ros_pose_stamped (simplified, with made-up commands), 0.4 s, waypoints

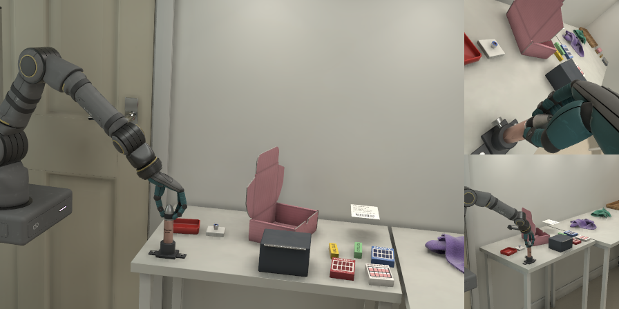R 546 -59 869, -2 -2 -100, 94 33 -2, 15, tips 15 27 104, 18 54 105, 3 54 105. Camera 1024 -1621 1428, -20 95 -24, 97 22 6
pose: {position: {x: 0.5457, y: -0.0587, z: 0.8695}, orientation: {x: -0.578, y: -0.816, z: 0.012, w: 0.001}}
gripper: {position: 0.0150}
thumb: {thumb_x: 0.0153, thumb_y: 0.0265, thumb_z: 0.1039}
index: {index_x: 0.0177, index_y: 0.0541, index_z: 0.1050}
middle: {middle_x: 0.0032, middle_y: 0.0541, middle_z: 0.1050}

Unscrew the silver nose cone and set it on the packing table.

pose: {position: {x: 0.5465, y: -0.0617, z: 0.8699}, orientation: {x: -0.096, y: -0.995, z: 0.001, w: -0.002}}
gripper: {position: 0.0000}
thumb: {thumb_x: 0.0126, thumb_y: 0.0440, thumb_z: 0.0971}
index: {index_x: 0.0176, index_y: 0.0441, index_z: 0.1013}
middle: {middle_x: 0.0037, middle_y: 0.0468, middle_z: 0.1020}
